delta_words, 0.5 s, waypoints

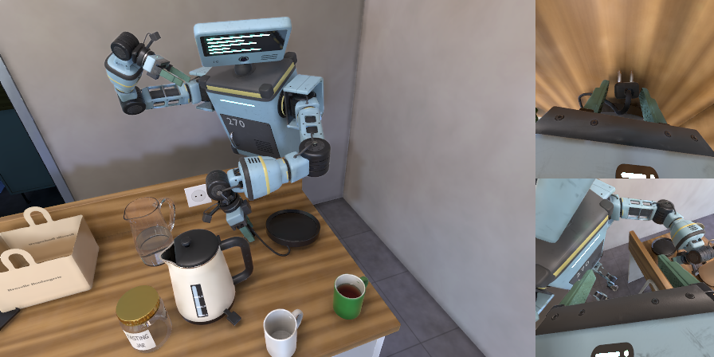R -312 297 1075, 83 56 -7, 4 -18 -98, 110. L -93 698 729, 37 93 3, -13 2 99, 54. Camera 1626, -3 56 83, 100 5 0

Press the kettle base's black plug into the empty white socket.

R right 0 L left 3 away 1 tipnear 6 ccw 7 tipright 6
